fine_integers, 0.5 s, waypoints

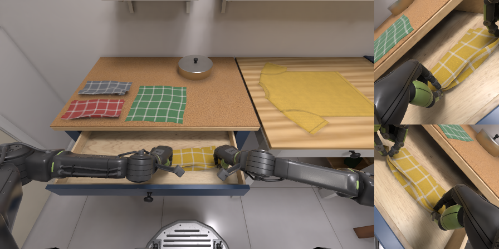R 370 -127 721, -4 8 -100, 92 40 0, 0, tips 16 45 122, 16 60 124, 6 45 62, -10 43 56, -22 42 51. L 372 71 721, -1 -9 -100, -98 21 0, 0, tips 14 -39 123, 16 -54 124, 7 -45 63, -10 -43 56, -22 -42 51. Base. Head 0 50. Camera 98 -1 1306, 64 0 -77, 0 -100 0
37007,-12704,72094,-16787,-25678,-699,0,1594,4475,12203,1579,5968,12395,647,4505,6242,-981,4257,5562,-2178,4159,5096,37234,7133,72097,19318,-23885,931,0,1415,-3917,12325,1647,-5400,12416,662,-4483,6258,-994,-4263,5615,-2169,-4154,5116,0,0,0,-15,8743

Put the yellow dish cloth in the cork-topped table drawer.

35700,-12790,71199,-16572,-25790,-684,0,1628,4959,12013,1649,5367,12202,643,4515,6247,-1010,4192,5610,-2136,4140,5144,35970,7120,71237,19273,-23910,932,0,1616,-4663,12008,1763,-4697,12200,658,-4487,6253,-1005,-4288,5592,-2113,-4084,5133,6,4,0,-40,8743
